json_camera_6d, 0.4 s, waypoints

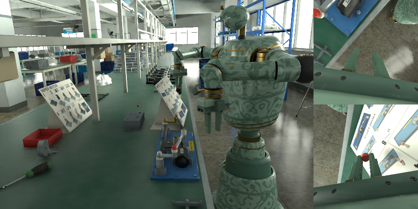R 154 -127 1720, 3 97 25, -90 14 -41, 17. L 208 90 910, 5 97 24, 90 -15 41, 33. Base. Camera 500, -4 -97 -25
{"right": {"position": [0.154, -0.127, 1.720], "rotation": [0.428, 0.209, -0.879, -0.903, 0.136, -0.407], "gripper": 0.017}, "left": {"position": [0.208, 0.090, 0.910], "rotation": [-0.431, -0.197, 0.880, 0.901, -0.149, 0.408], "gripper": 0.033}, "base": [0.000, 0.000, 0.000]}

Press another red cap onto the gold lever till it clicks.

{"right": {"position": [0.133, -0.077, 1.577], "rotation": [0.436, 0.203, -0.877, -0.899, 0.138, -0.415], "gripper": 0.000}, "left": {"position": [0.208, 0.090, 0.910], "rotation": [-0.431, -0.199, 0.880, 0.901, -0.149, 0.408], "gripper": 0.033}, "base": [0.000, 0.000, 0.000]}
